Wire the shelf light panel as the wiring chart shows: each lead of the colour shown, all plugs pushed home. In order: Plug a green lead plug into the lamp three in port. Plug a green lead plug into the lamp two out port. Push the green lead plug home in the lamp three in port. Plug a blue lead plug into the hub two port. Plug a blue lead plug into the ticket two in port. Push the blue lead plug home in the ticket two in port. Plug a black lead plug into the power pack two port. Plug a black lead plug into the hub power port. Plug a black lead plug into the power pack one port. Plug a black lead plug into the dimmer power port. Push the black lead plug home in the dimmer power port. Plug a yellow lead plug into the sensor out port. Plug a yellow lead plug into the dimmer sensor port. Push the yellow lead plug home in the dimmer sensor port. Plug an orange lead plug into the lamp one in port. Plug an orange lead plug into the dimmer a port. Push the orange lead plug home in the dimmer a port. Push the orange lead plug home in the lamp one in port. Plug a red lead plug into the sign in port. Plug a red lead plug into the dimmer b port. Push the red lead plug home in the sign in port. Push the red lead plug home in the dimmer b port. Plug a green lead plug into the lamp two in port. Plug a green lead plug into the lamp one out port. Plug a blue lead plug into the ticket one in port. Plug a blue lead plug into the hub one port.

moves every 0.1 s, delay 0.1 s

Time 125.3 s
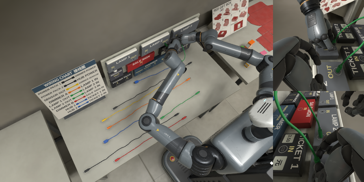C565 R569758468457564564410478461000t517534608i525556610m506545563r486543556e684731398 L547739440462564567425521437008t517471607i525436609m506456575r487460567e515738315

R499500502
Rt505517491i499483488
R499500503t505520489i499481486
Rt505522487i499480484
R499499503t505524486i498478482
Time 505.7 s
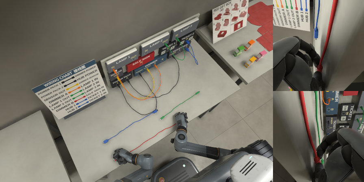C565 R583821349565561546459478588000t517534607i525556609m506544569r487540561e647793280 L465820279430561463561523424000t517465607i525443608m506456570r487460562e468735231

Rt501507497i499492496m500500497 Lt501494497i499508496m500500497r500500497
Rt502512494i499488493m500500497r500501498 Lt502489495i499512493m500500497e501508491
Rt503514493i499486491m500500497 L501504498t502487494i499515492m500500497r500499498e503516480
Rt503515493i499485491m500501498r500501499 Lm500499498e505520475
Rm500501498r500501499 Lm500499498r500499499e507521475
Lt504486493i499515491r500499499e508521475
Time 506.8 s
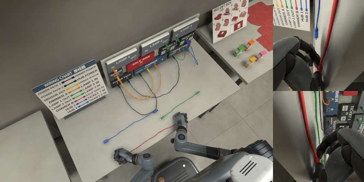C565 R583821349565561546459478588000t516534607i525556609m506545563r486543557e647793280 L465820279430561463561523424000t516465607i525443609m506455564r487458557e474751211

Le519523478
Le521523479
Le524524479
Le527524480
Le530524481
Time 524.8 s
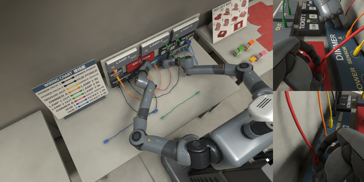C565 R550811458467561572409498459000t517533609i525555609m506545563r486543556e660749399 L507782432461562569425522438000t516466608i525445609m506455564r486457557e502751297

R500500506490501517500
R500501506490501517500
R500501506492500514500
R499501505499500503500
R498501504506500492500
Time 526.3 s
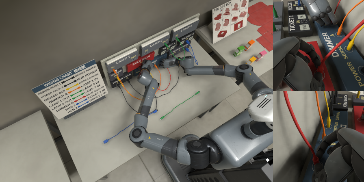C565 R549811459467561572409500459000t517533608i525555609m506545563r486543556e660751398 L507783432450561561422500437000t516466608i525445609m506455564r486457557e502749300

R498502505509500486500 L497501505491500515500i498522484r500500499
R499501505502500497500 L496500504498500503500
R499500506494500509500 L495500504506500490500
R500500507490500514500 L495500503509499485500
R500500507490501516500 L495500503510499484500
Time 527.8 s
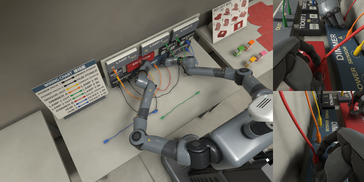C565 R549811459456562565411478460000t517534608i525555610m506545563r486543556e662757395 L507782432461561569425522438000t517466609i525445609m506455564r486457556e503752297

hold
R499501502
R500501501 L495501505
hold
Rt505521485i499482487
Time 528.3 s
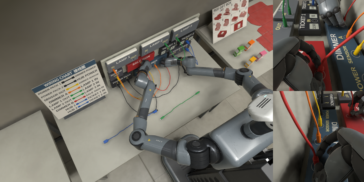C565 R549811459456561565411478460000t517534608i525555610m506545563r486543556e662757394 L507782433461561569425522438000t517466609i525445609m506455564r486457556e503751297

Rt504517489i499486491m500501498r500501499
Rt503513492i499490494
Rm500500499
Rm500499501r500500501
R500502501
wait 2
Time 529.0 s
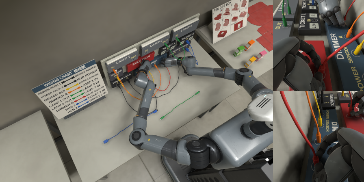C565 R549811459456561565411478460000t517534608i525555610m506545563r486543556e662757394 L507782433461561569425522438000t517466609i525445609m506455564r486457556e502751298

L497501504
Ri499489494
R499502501 L496501505
Rt504516490i499487492
Rt503513492i499490494
hold
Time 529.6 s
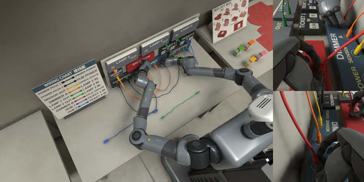C565 R550811459456561566411478460000t517534608i525555610m506545563r486543556e662757394 L507782433461561569425522438000t517466609i525445609m506455564r486457556e503751298

hold
L498501502
L500501500
Rt504514492i499489493 L502501499
Rt504516491i499487492 L502501499
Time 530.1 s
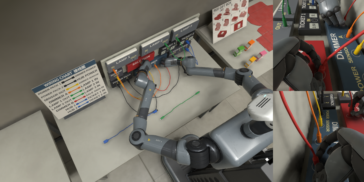C565 R549811459456561565411478460000t516534607i525555610m506545563r486543556e662757394 L507782433461561569425522438000t517466609i525445610m506455564r486457556e503751298

Rt505518489i499485490 L502501499t505477485i498518487m500499499
Rt505521487i499482488 Lt505478485
Rt506523486i499481486 Lt506476484i499520485
Rt506525484i498479484 Lt506474482i498522483
hold
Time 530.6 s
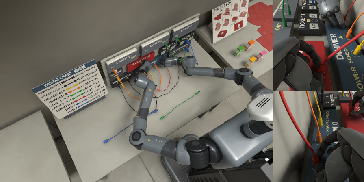C565 R549811459456561565411478460000t516534607i525555610m506545563r486543556e662757394 L507782433461561569425522438000t517466609i525445610m506454563r486457556e503752297

L500501501
L499501503
L497500504
hold
Rt506522485i499480485 L496501504
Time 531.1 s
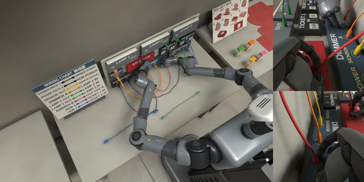C565 R550811459456561566411478460000t516534608i525555610m506545563r486543556e662757394 L507782433461561569425522438000t517466609i525445610m506454563r486457556e503751298

Rt506520487i499482487
Rt505520488i499483488 L498500503
Rt505516490i499486491m500501499r500500499 L499500501t505480488i499517488
Rt504513492i499489493 L500501501t502493496i500506496
Rt504516490i499486491m500501500 Lt500501500i500499500
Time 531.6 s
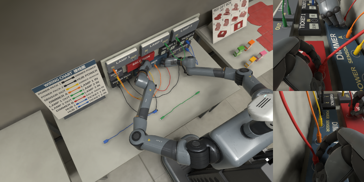C565 R550811459456561565411478460000t516534608i525555610m506545562r486543556e662757394 L507782433461561569425522438000t517466609i525445610m506454563r486457556e503752297

Rt505518489i499484489m500499501 Lt500502500
Rt505520488i498482488r500500501 Lt500502500i500497500
Rt506522486i499480486 Lt500503500i500497500
Rt506524484i498478484 Lt500506500i500493500m500501502r500501502
Lt501507499i501493499m500502506r500501505
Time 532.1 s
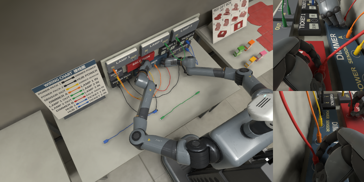C565 R549811459456561565411478460000t516534607i525555610m506545563r486543556e662757394 L507782433461561569425522438004t517468609i525442610m506454563r486457556e503752298

Lt501503499m500502507r500501506
Lt500500499m500501507r500501505
L500498499m500500506r500501505
L502490492t500499500r500501504
L503482484m500499503r500501503
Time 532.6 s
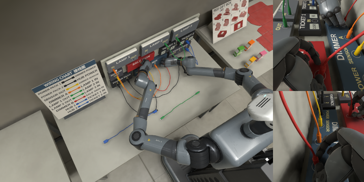C565 R550811459456561565411478460000t516534608i525555610m506545563r486543556e662757394 L508782432461561569425522438009t517472607i526435609m506457573r487459564e503752297

L502479479r500501502
L501482479m500500501
L500489488
L500497497
hold
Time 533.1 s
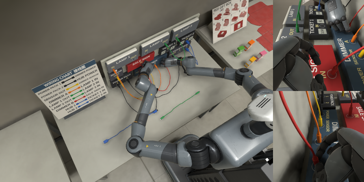C565 R550811459456561565411478460000t516534608i525555610m506545563r486543556e662757394 L509773423461561569425521438009t517472608i526435609m506456575r487460566e499749288

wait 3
L499500500
hold
hold
L499501501
hold
hold
L500504503
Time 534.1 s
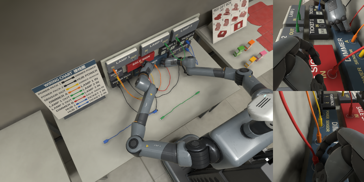C565 R550811459456561565411478460000t516534608i525555610m506545563r486543556e662757394 L509773423461561569425521438009t517472608i526435609m506456575r487460567e499749288

L500508506
L499509508501500500500
L499509508
L500512509501500500500
L500513511501500501500
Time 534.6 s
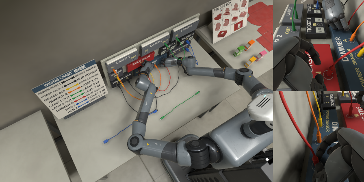C565 R550811459456561565411478460000t516534608i525555610m506545563r486543556e662757394 L508777427461560569425522438009t517472608i526435609m506456575r487460567e500751291

L499513510501500501500
L498510508
L498510506
L497509505
hold
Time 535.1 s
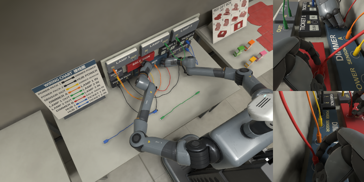C565 R550811459456561565411478460000t516534608i525555610m506545563r486543556e662757394 L508783431460559570424522438009t517472608i526435609m506456575r487460567e503754295

L499502501
hold
Ri499478482
hold
L500500500
Lt500498500i500503500
Lt500496500i500505500
Lt500496500
Lt500497500i500505500
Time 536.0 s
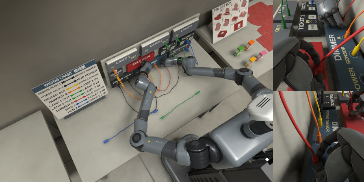C565 R550811459456561565411478460000t516534608i525555610m506545563r486543556e662757394 L508784431460559570424522438005t517470608i525439609m506456575r487460567e503754296

Lt500498500i500505500
Lt500498500i500505500
Lt500502500i500501500
Lt501493496i499507495m500500499r500500499
Lt503483491i499515489m500500497r500500497
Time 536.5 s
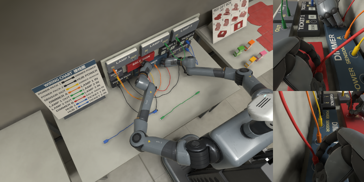C565 R550811459456561565411478460000t516534608i525555610m506545563r486543556e662757394 L508784431460559570424522438002t517468608i525443609m506456575r487460567e503754296

Lt504477486i499520484
Lt504479488i498520485m500500497r500500497
L500499500t504477487i498522484m500500497r500500497
L500497501t505478488m500500497r500500497
Lt506480490i499520485m500500497r500500497
